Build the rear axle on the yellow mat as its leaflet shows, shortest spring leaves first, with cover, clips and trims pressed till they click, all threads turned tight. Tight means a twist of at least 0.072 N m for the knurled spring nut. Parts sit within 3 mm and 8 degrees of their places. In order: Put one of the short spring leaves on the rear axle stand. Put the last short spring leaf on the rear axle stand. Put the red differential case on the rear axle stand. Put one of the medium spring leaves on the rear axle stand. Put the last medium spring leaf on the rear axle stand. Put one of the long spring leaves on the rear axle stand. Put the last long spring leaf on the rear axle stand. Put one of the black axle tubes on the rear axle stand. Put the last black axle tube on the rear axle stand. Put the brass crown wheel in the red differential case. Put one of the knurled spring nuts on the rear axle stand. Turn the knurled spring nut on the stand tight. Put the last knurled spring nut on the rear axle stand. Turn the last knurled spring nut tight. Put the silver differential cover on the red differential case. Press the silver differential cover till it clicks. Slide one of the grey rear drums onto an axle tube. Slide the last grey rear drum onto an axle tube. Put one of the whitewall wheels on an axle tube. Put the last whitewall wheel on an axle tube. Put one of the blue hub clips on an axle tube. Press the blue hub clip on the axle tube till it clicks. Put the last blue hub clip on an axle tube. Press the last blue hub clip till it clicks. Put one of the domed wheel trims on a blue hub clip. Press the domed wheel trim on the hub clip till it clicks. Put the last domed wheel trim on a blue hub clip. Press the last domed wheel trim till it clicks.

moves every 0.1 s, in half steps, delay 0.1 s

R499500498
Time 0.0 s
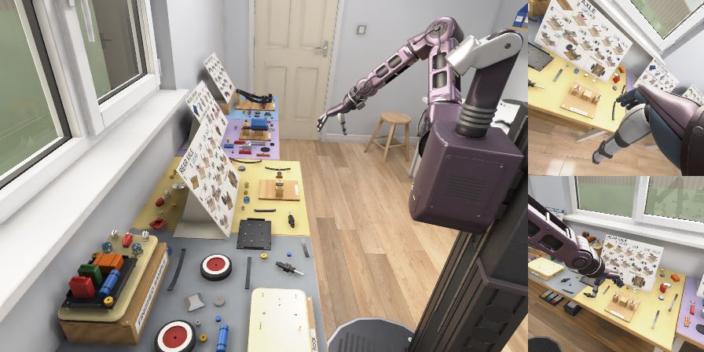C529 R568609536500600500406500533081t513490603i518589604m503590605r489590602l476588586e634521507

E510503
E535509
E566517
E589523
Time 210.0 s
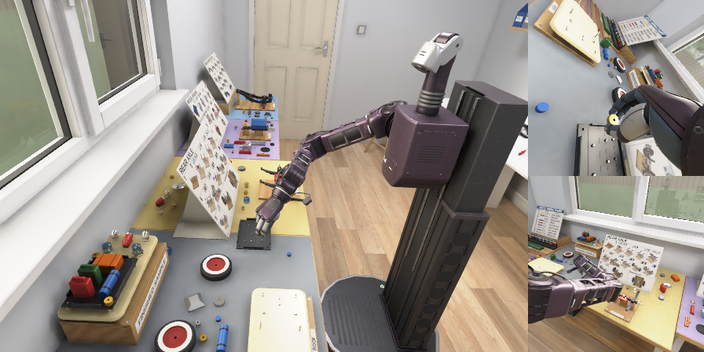C529 R505661453467594497452481414014t513528603i519554605m505554605r492536547l482535543e554623540

R514474612522450535500
R518472618528454522500
R521474617528456510500t499508498
R524476616528460494500
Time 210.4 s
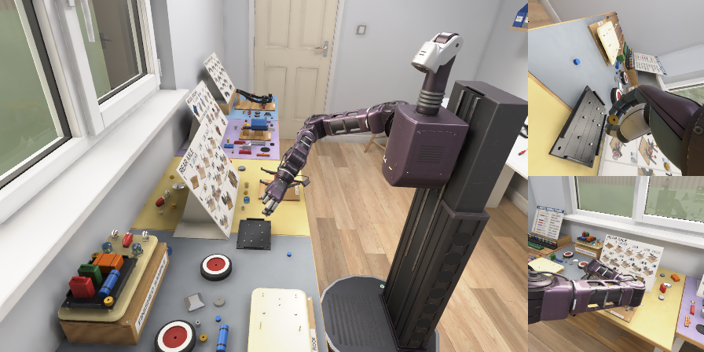C529 R508656476449586497489490401014t513528603i519554605m505554605r492536547l482535543e559605563

R523478611525464482500e529406555
R523480613521468470500t500510497i500495499e538450548
R526486615517470459500e535480536
R528490611510474450500
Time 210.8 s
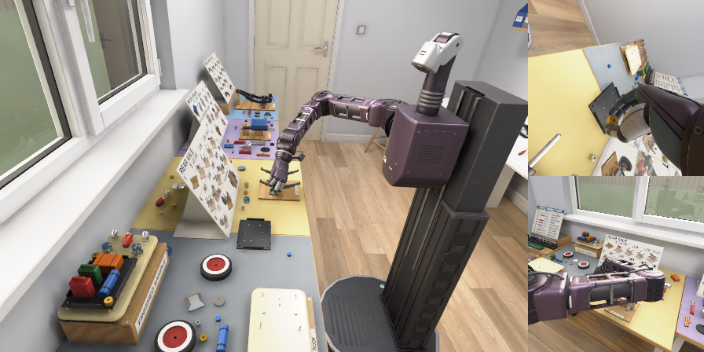C529 R514652501461592500515506401014t512527604i520553605m505554605r492536547l482535543e567592573

R527492602506480448500
R521496580504488454500e500498500
R516498556502494464500e493494495
R507498529500498478500
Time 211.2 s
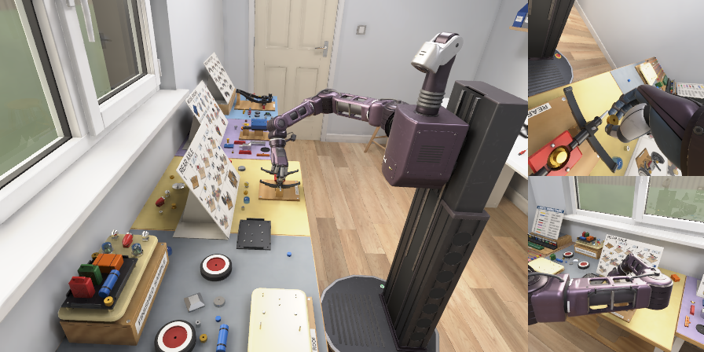C529 R520652521493600500528502404014t512527604i520553605m505554605r492536547l482535543e568592575

R502496510
hold
hold
R501500498
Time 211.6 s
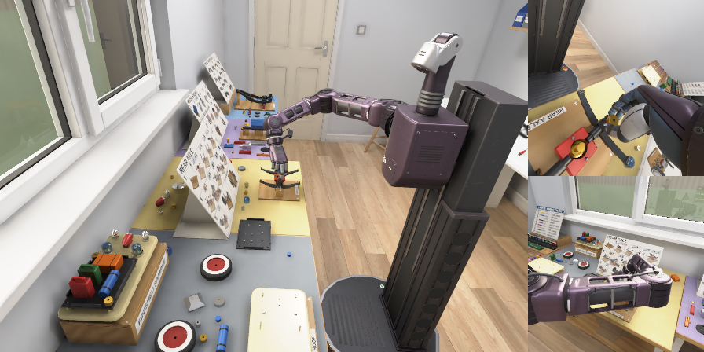C529 R521651523499600500529500404014t512527604i520553605m505554605r492536547l482535543e568592575

R501502498503500499500
R501504498503498499500
R501506498503498499500t502510497
R501510498
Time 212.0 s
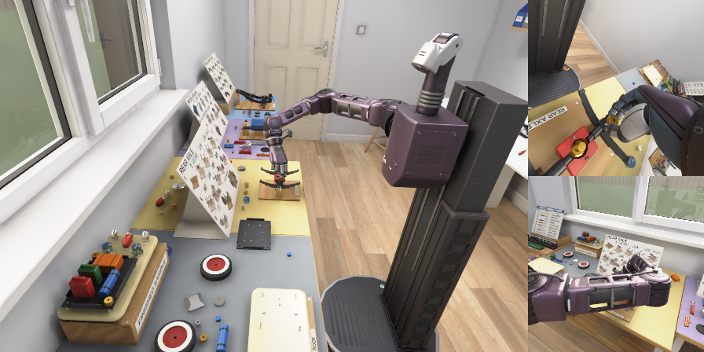C529 R521652523500600501530501405014t512527604i520553605m505554605r492536547l482535543e567592574

R503512499
R503510499
R501510498
R501510498
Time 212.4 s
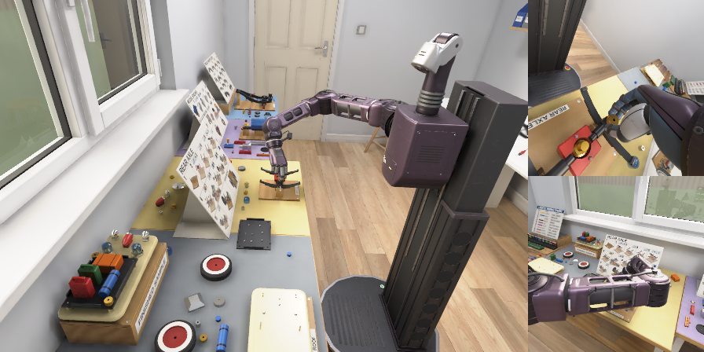C529 R521655523500600501530501405014t513528604i520553605m505554605r492536547l482535543e567593574

R501512498
R502510501
R503498499
hold
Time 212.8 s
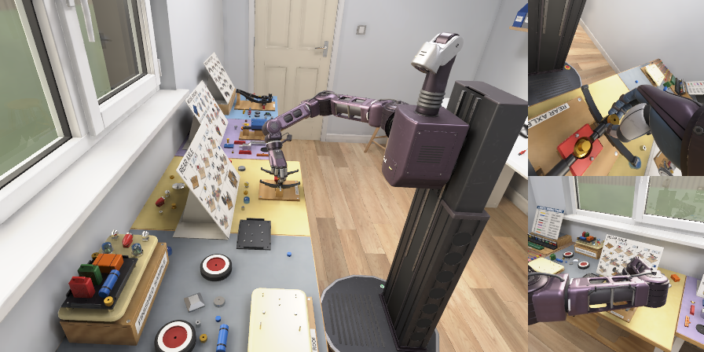C529 R521656523500600501530501405013t513528604i520553605m505555605r492536547l482535543e567594573

hold
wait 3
R501500498499502502500
R502502496497510501500t501511497i499494498m500494499
R502502496497542501500
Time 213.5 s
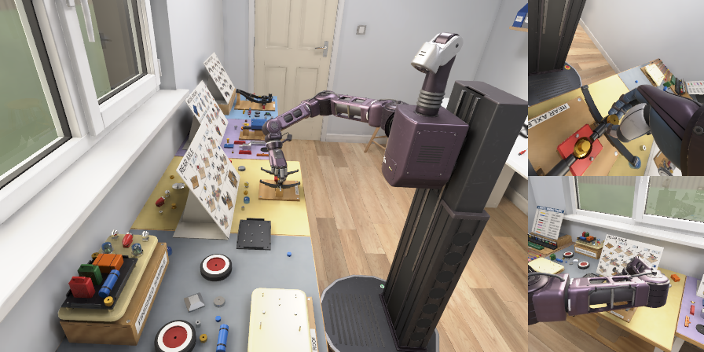C529 R521656523500600501529501404013t513528604i520553605m505554605r492536547l482535543e568594574

R502500496500574500500t501511496
R502500496500586500500t501512496e548482537
R501500498500582500500
R499500497499568502500
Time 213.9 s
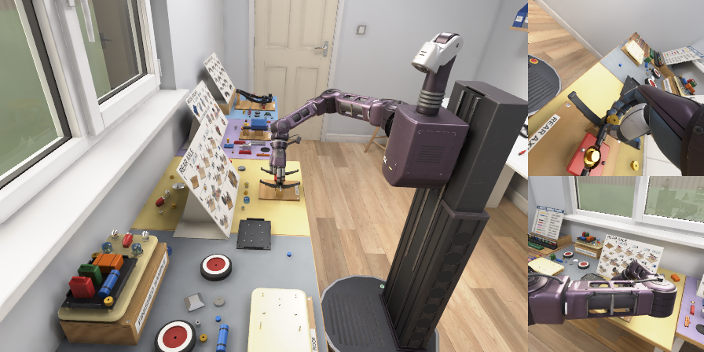C529 R521656523500600501479501402013t513528604i520553605m505554605r492536547l482535543e576591581

R499500497497554501500
R499500497498532499500
hold
hold
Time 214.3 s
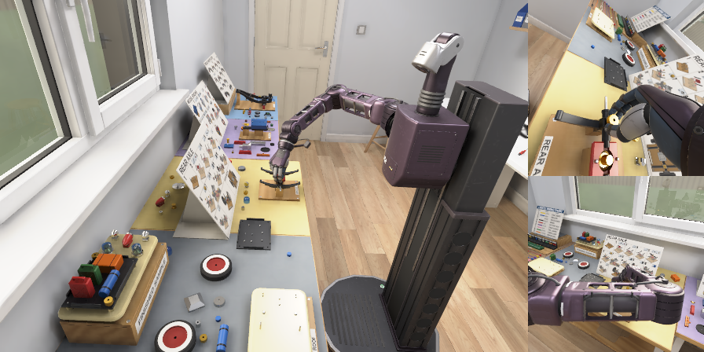C529 R521656523500600500449500414013t513528604i520553605m505554605r492536547l482535543e579589583

hold
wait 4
R499500497500500500500t501507498i499497499m500497499
R500502496t500501500i500499500m500499500
R500502496500498500500t500498500i500502500m500502500
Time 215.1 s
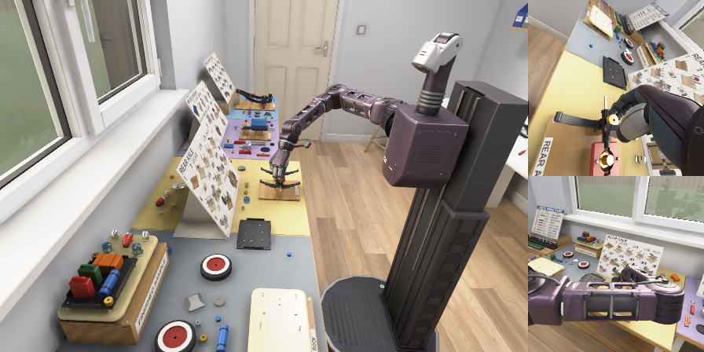C529 R521656523500600500448500414014t514526604i520553605m505554605r492536547l482535543e579589583

R499502497500492500500t500497500i500504500m500504500
R499502497500474500500
R501500498502452501500i500501500m500502500
R501498498500430500500
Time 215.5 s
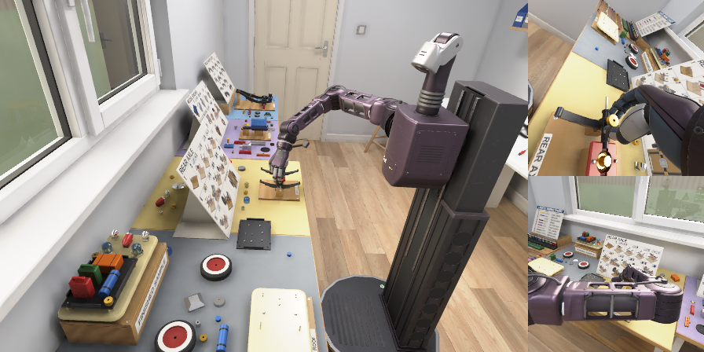C529 R520657523500600500466500406021t514524604i520556605m505557605r492536547l482535543e577591581

R501498498500414500500t499503500i500496500m500495500r500498508l500498507
R501500498500402500500e444512457
R499500497500404500500t499500500i500501500m500499500
R499498497500440500500t500505499i499500500m500499499r500500501l500500501
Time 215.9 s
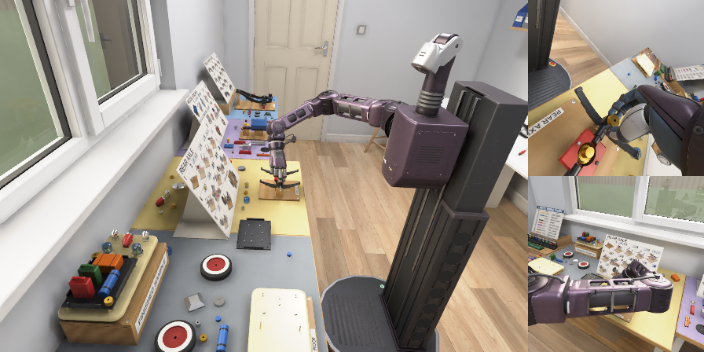C529 R520657523500600499530500405016t513525604i520554605m505554605r492534555l482533550e567594573

R502498496502486501500t501510497i499497499m500497498r500500498l501500498
R503498499502542501500t501513496i499495499m500495498
R503498499503584499500r500500497
R503498499500598500500t501512497i499494499l501500498e555480544
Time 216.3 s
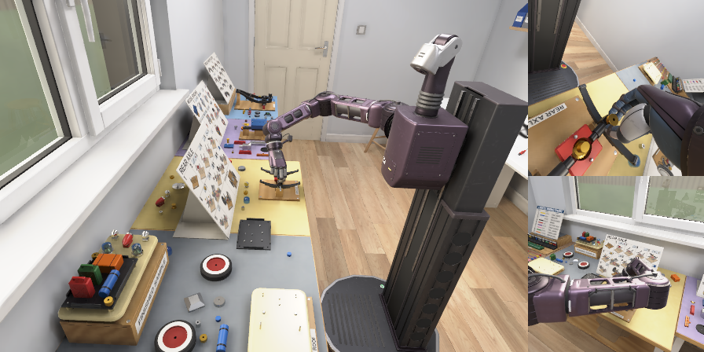C529 R520657523500600500509500400014t512527604i520554605m505552604r492534553l482533548e570594577

R503498497500592500500t502511497m500496499r500500498
R503498497499578502500i499494498r500500498l500500498
R502498496499560502500t503512496r500500498l500500498
R502498496497536501500r500500498
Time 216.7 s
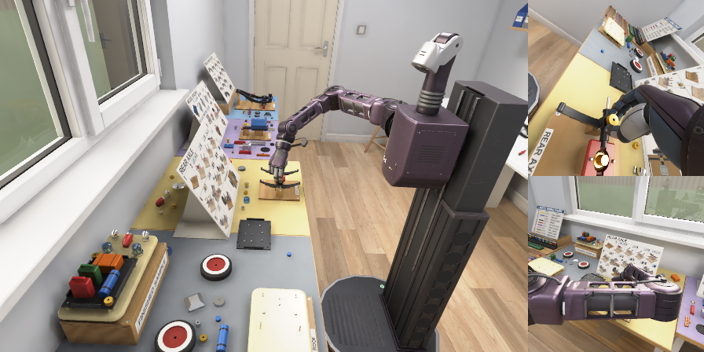C529 R520657523500600501454500411013t512527604i519553605m505552605r492533550l483533545e578590582

hold
R502498496500502500500r499501498l500501499
hold
hold
Rt502509498i500496499m500497499l500500499
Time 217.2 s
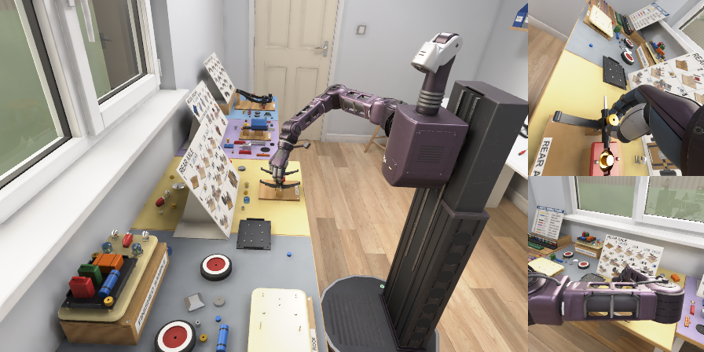C529 R520656523500600500449500414014t512526604i520553605m505552605r491534548l482534544e579589583

Rt501503500i500499500m500499500l501500500
Rt500499500i500501500m500501500l500500501
R502498496500492500500t500497500i500503500m500503500r500500501l500500501
R502500496502474501500m500503500
R501500498502452501500i500501500
R501500498500430500500
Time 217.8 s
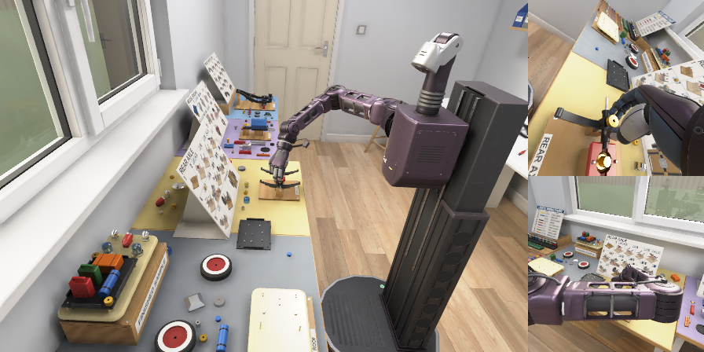C529 R520656523500600501466500406020t512523604i520556605m505555605r491534549l482534544e577591581

R501500498501416498500t501504500i500496500m500497500r500500507l501499506e458516470
R501498498500404500500t501502500i500498500m500499500
R501498498500404500500t501505499i500499500m500498500r500500505l500499504
R501500498500438500500t501509497i499498499m500497499r500500499l500500499
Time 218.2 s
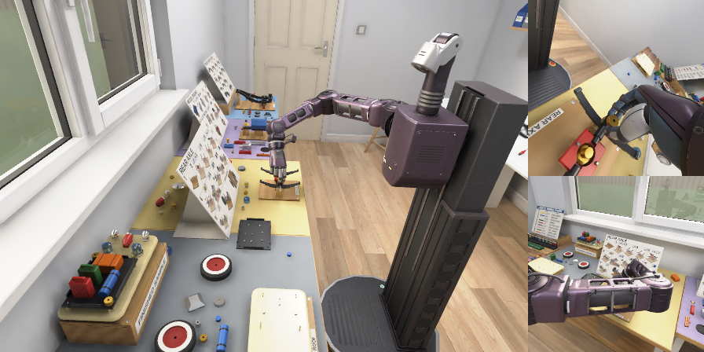C529 R521656523500600500530500405017t513525605i520553605m505554605r492534555l482533550e567595573

R501500498502486501500t501514496i499496499m500495498e490494492
R503498499502542501500t500513496
R502498496502584501500i500496499r500500498l501501498
R502498496500598500500m499495498r500500498
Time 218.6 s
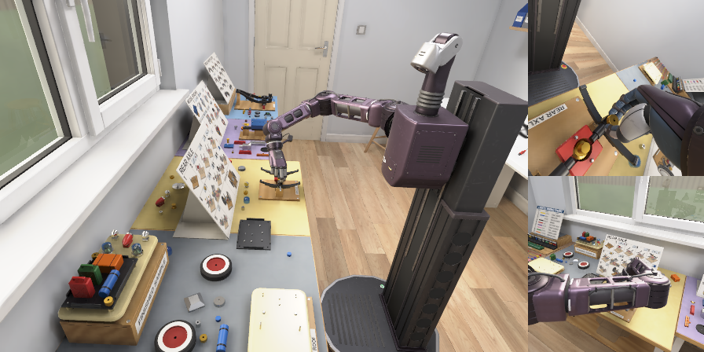C529 R520657523500600501510501401014t513526604i519553605m505553604r492534553l482533548e570594576

R501498498500594500500r500500498l501501498e551474538
R501498498500578500500r500500498l500500498
R502498496499560502500i499496499r500500498
R502498496497536501500
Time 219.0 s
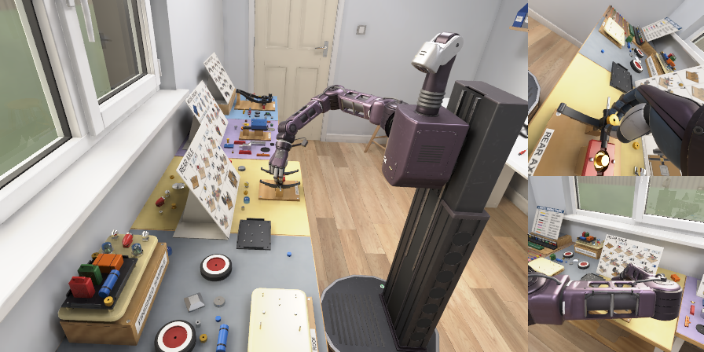C529 R521656523500600501454501411013t513527604i520553605m504552604r492534550l482534545e578589582

Ri499495499r500501498l500500498
hold
hold
R500498496503500499500t501506498i500498499m500498499
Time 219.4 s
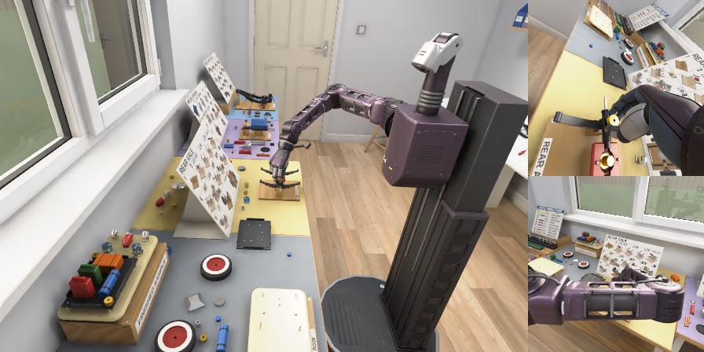C529 R521656523500600500449499414013t512526604i520552605m504552604r492535548l482534544e579589583

Rt500501500i500501500m500500501r500499501l500500501
R500498496501498498500t500498500i500503500m500502500
R501498498500492500500t500498500i500504500m500503500
R501498498500478500500i500502500
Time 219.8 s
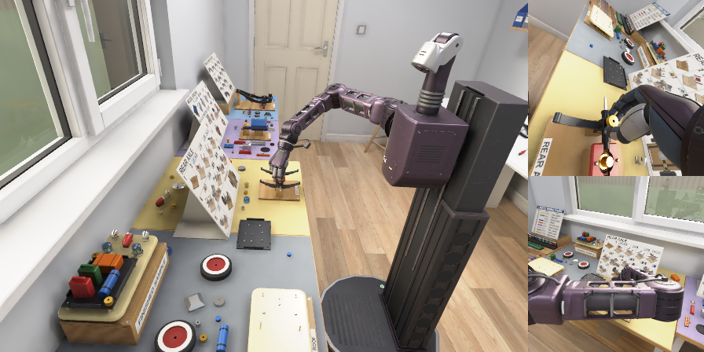C529 R520656522500600500451500413018t512523604i520555605m504554604r492534549l482534544e578589582

R501500498500462500500i500501500
R501500498500448500500
R501500498501438498500
R501500498501426498500e458512470
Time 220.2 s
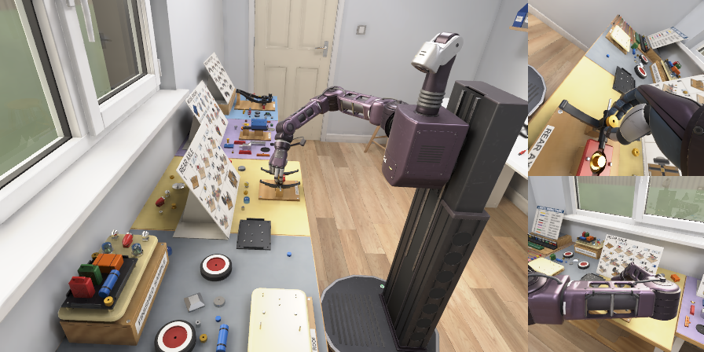C529 R520656523500600500483500401020t512523604i520556605m504555604r492534549l482534544e574592580

R501500498500414500500t500504501i500497501m501497501r500500506l501499506
R501498498500410500500
R501498498500416500500t500501500i500501500m501501500e445502449
R501500498500450500500t501505498i500500499m500500499l500500501
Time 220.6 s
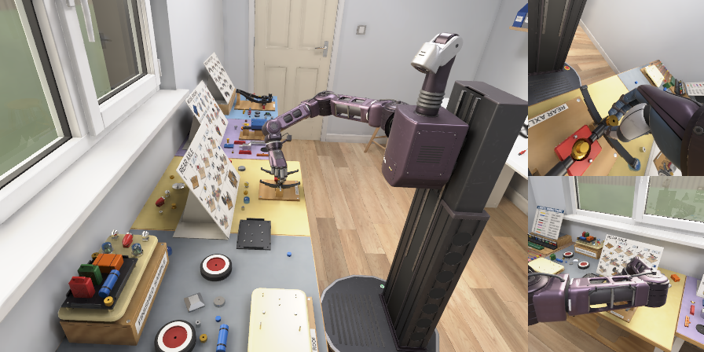C529 R521656523500600500544500410017t513524605i520554606m505553605r492534555l482532550e564594571

R501500498502490501500t501509496i499498498m500498498r500500498l500500498e490486492
R503500499502536501500t501512496i499496498m500496498
R503498499502572501500i499496499l501500498
R503498497502588501500t502511497m500497499r500500498l501500498
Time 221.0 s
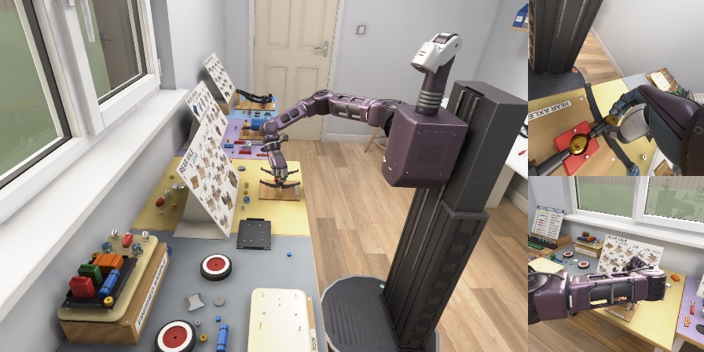C529 R520657523500600501526501404014t512526604i519554604m505552604r492534553l482532548e567592573

R503498497500588500500i500495499r500500498
R502496496499580502500r500500498l500500498
R502496496499570502500t503512497m499496499r500500498l500500498
R502498496499558502500r500500498
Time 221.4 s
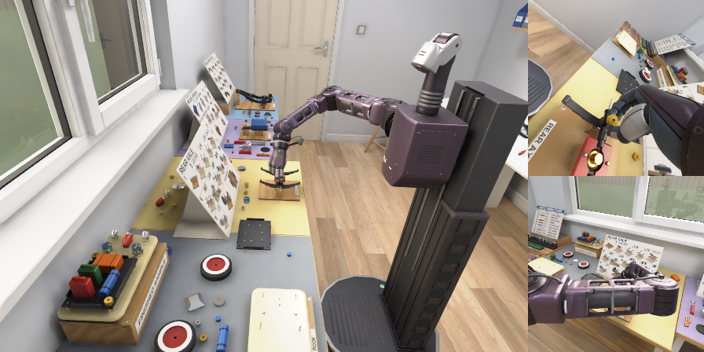C529 R520656523500600501469501405014t512526604i520553604m505552604r492533551l483533546e576589581

R502498494497546501500r500500498l500501498
R502496494497528501500r500501498
R502498496500510500500e501488503
Rl500501499e496490500
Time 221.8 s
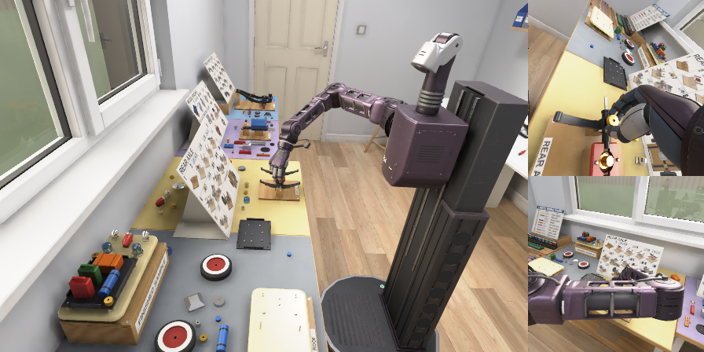C529 R521656523500600500449500414013t512526604i520552604m505552604r492534548l482533544e578587582

hold
Rr499501499
Rt502509497i499497499m500497499
Rt501503499i500499500m500499500r500500499
R502498496500502500500t500499500i500501500m500501500r501499501
R502498496500500500500t500497500i500503500m500503500
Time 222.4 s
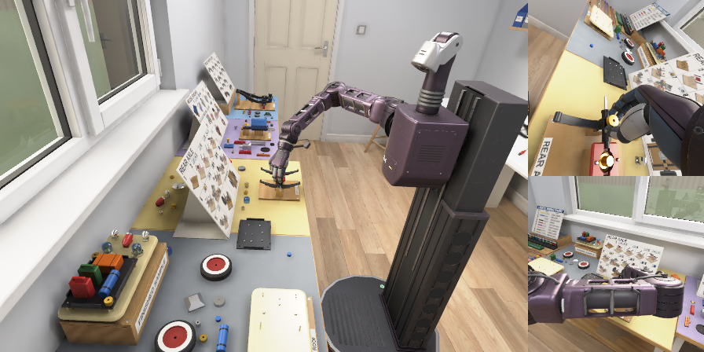C529 R520656523500600500448500414015t512525604i520553605m505552604r492534548l482534543e578586582

R502498496500492500500m500503500
R501498498502478501500i500501500
R500500500502462501500
R501500498500448500500
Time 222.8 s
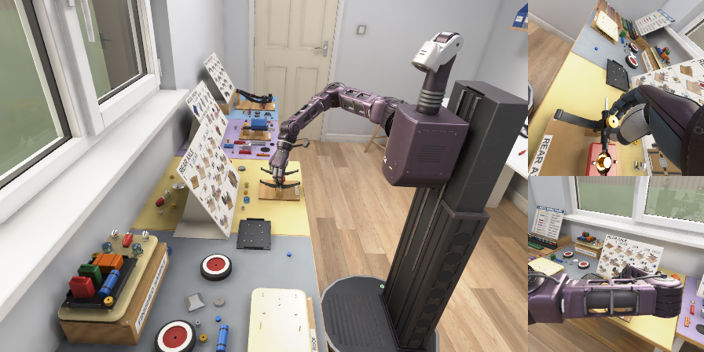C529 R520656523500600501462501407020t512523604i520555604m505555604r492534549l482534543e577588581

R501500498500438500500t500499500i500501500m500501500r499500503l500499501
R501500498500426500500t501499500l500499504
R501500498500416500500t501504500i500498501m501497501r499500506l500499507e452512463
R501500498500412500500r500500505
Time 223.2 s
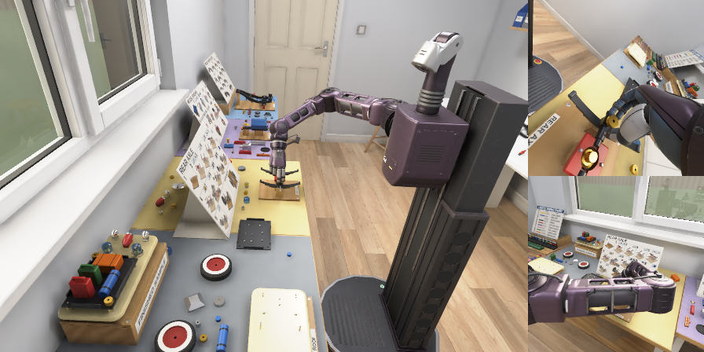C529 R521656523500600500514500401020t512523604i520555605m505555605r492534552l482533547e569592576

R499498497500416500500e445502449
R501496498500448500500i500500499m500500499r500500501
R501498498502488501500t500507498i499499499m500498498r500500498l500500498
R503500499502536501500t501512496i499496498m500496498l501500498
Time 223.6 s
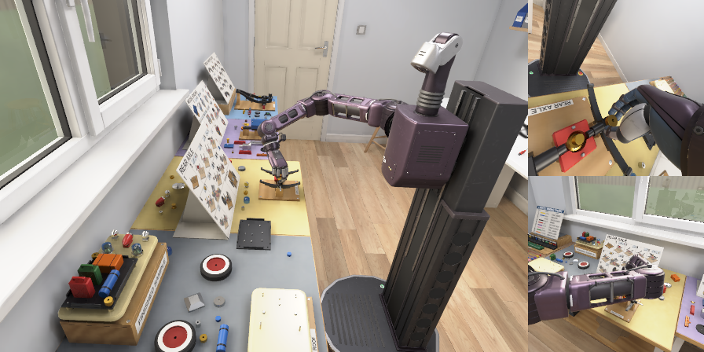C529 R520656522500600500549500413016t513525604i520553605m505553604r492534555l482533550e562592569

R503500499502572501500t501512496r500500497e542488541
R503500497500588500500t501512497i500494499m499496499l501500498
R503498497500590500500r500500498
R503498497500580500500t502512497i499495499r500500498l500500498
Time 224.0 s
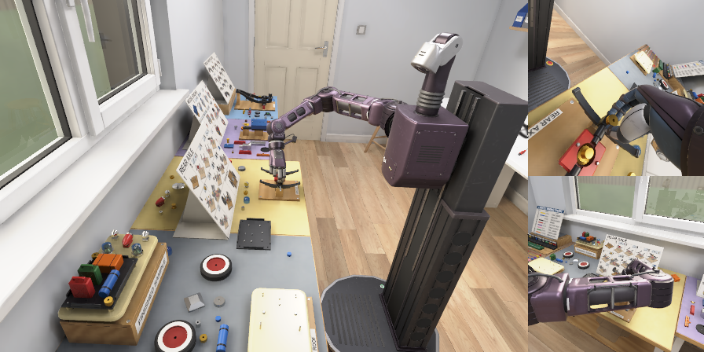C529 R520656523500600501494501400013t512526604i520552605m505552604r492534552l483533547e572590578

R502498496499570502500r500500498l500500498e531476524
R502498496499558502500r500500498
R502498496499546502500
R502498496498526499500t503512496r500501498l500501498
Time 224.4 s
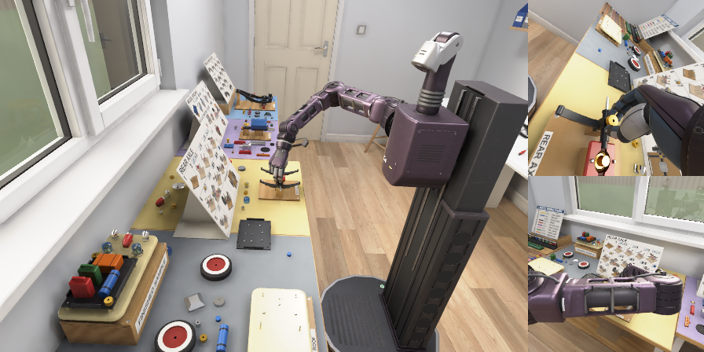C529 R520656523500600500453500412013t512526604i519552605m504551604r492533550l482533545e577585581

R502498496498510499500
hold
hold
R502498496502500501500t503509498i500497499r500501499
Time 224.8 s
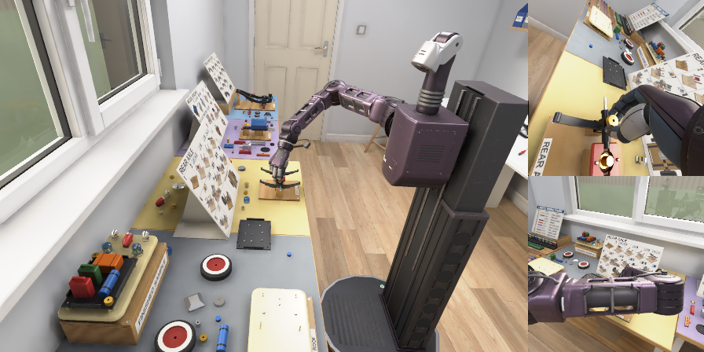C529 R520656523500600500449500414013t512526604i519552605m504551604r492534548l482534544e577585582

Rt501503500i500499500m500499500r500500499
R502498494501498503500t500499500i500501500m500501500r500500501
R502500496501492503500t500497500i500503500m500503500r500499501
R501500498502478501500i500504500m500504500
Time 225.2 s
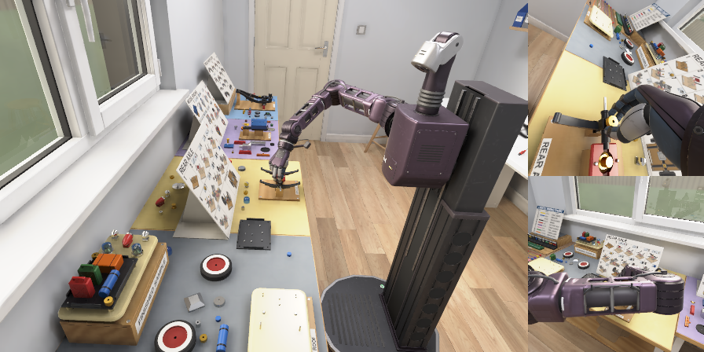C529 R520656523499600500451500413017t511523605i520553605m504553604r492534549l482534544e577585582

R501500498503464499500i500502500
R501500498500448500500i500501500
R501500498500436500500t500499500i500501500m500501500r500500502l500499502
R501498498500424500500r500500503l500498502e460518471
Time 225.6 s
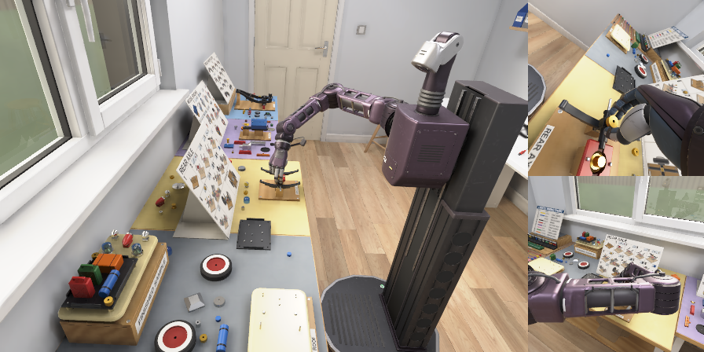C529 R521656523499600501484501401021t512522604i520556605m504556605r492534549l482534544e574589579

R501498498501416498500t501504500i500496500m501496500r500500506l500499506
R501500498500412500500t501505500i500496500m501497500
R501500498500418500500m501497500e450504453
R501498498502450501500t501503499i500501500m500501500
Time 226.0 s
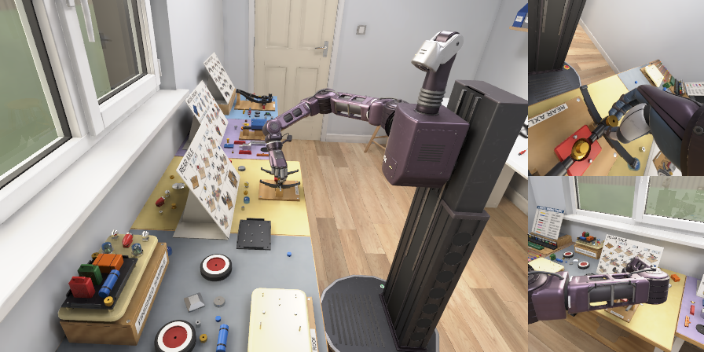C529 R521656523500600500544500410016t513524605i520553605m505553605r492534555l482533550e564592571

R499498497502488501500t501508497i500499499m500499499r500500499l500500499
R501498498502536501500t500513495i499496498m499497498r500500497l501500498
R503498497502572501500t500510497i499497499m500497499
R503498497500588500500t500508498i500498500m500499500l501501498
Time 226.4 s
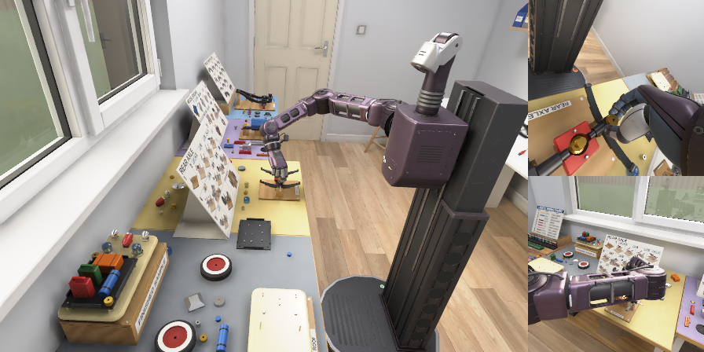C529 R520657523500600501526501404014t513526604i519553604m505553604r492534553l482533548e567591573

R502498496499588502500t501509498m500498500r500500498l501500498e552482543
R502498496499582502500t502510497i500497499m500497499r500500498l500500498
R502496496499572502500t502511497r500500498l500500498
R502498496497558501500t502513497i499495499m500495499r499500498l500500498
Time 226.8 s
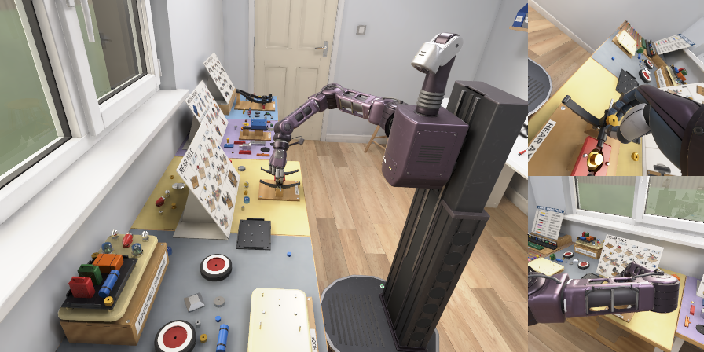C529 R520656523500600501468501405014t512526604i520553604m505552604r492534551l483533546e575587580

R502498494497544501500r499500498
R502498494500526500500t503513496r500501498l500501498e504480502
Rm500496498
R502498496r500501499
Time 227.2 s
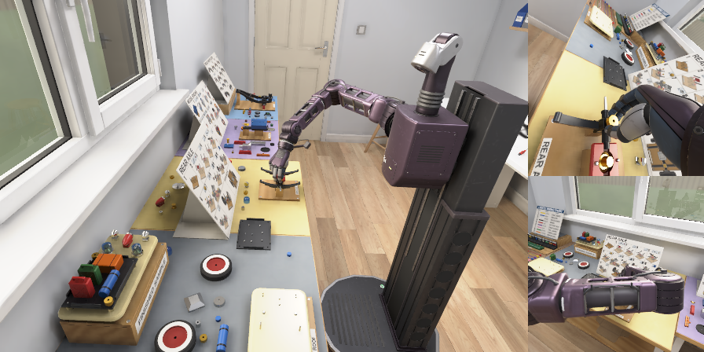C529 R520656523500600500448500414014t512526604i520552605m505552605r492534548l482534544e577584581

Rl500501499
R501498498500500500500
Rt504513496r500501499
hold
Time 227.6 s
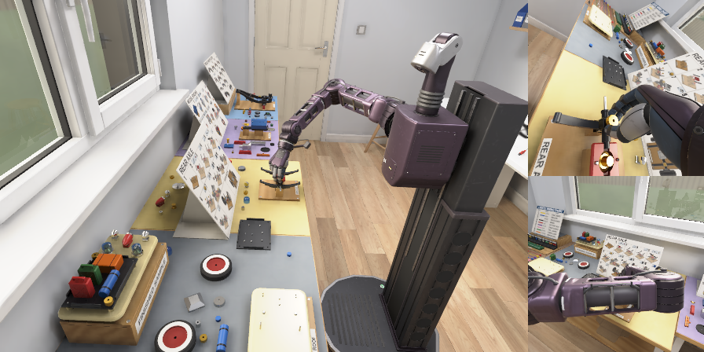C529 R520656523500600500448500415013t513526604i520552605m505552604r492535548l482535543e577584581

hold
Rt503511497i499496499
R502498494t501505499i500498500m500499500
R502498494502498501500t500499500i500501500m500501500
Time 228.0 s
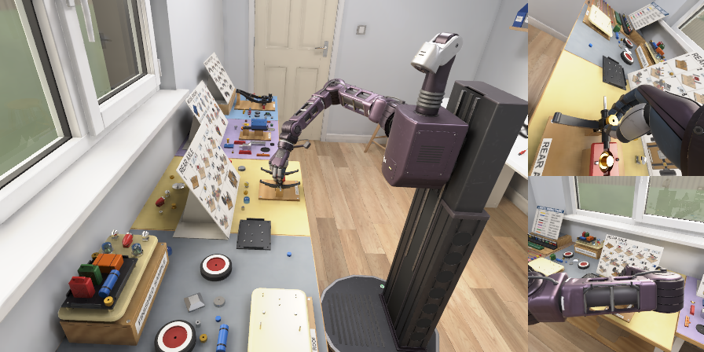C529 R520656523500600500448500415014t513525604i519552605m505552604r492536547l482535543e577584581

R502498496502492501500t500497500i500503500m500503500
R503500497502478501500t500497500i500504500m500504500
R503500499500462500500m500503500
R500500500500448500500r500499501l500500501
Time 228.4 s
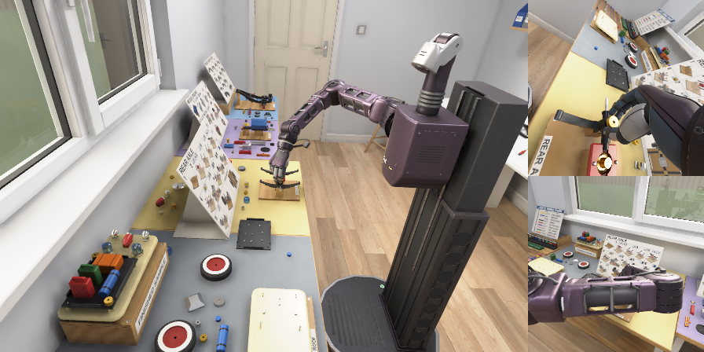C529 R521656522500600500461500408021t513522605i520556605m505555605r492536547l482535543e576586581

R500500500500436500500i500501500m500501500r500499504l500499503
R501500498500424500500r500499503
R501500498500414500500t500505500i500496500m500496501r500499507l501498506e452514463
R499500497502410501500i500495500m500496501
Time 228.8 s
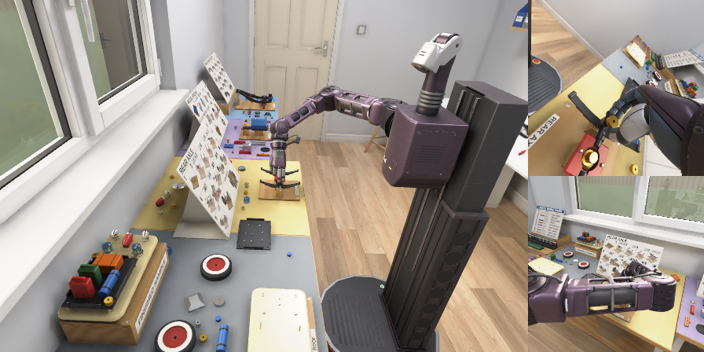C529 R521657523500600500514500401021t513522605i520556605m505556605r492534551l482534546e569590576

R499496497502416501500t500503500i500498500m500498500l500499504
R501498498503448499500t500505498i500499499l500500501
R501500498503490499500t500510497i500497499m500498498r500500498l500501498
R503500499502536501500t500514496i499495499m500496498l501500498e520492519
